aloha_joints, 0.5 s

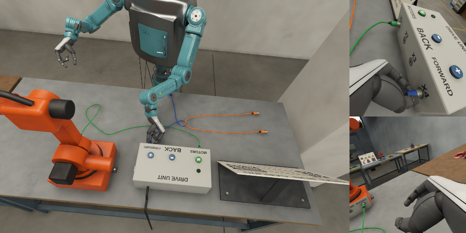R joints 23 47 -5 124 40 -62 85, 554 -266 205, 44 68 -58, 84 -55 -1, 17, tips 15 25 124, 15 69 126, 7 43 74. L joints 49 5 -16 67 -20 -78 149, 709 287 54, 85 -6 -53, 25 -83 50, 3, tips 16 -35 124, 15 -60 126, 7 -45 62. Torso joints 267. Base. Camera 1068 524 886, -55 -19 -81, -42 91 6
[0.861, 0.092, -0.283, 1.177, -0.348, -1.366, 2.608, 0.03, 0.016, -0.035, 0.124, 0.015, -0.060, 0.126, 0.007, -0.045, 0.062, 0.410, 0.825, -0.081, 2.169, 0.704, -1.085, 1.483, 0.17, 0.015, 0.025, 0.124, 0.015, 0.069, 0.126, 0.007, 0.043, 0.074, 0.267, 0.000, 0.000, 0.000]

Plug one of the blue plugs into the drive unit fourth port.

[0.856, 0.092, -0.284, 1.189, -0.348, -1.371, 2.606, 0.00, 0.016, -0.035, 0.124, 0.015, -0.060, 0.126, 0.007, -0.045, 0.062, 0.408, 0.825, -0.080, 2.170, 0.705, -1.083, 1.483, 0.17, 0.015, 0.025, 0.124, 0.015, 0.069, 0.126, 0.007, 0.043, 0.074, 0.268, 0.000, 0.000, 0.000]
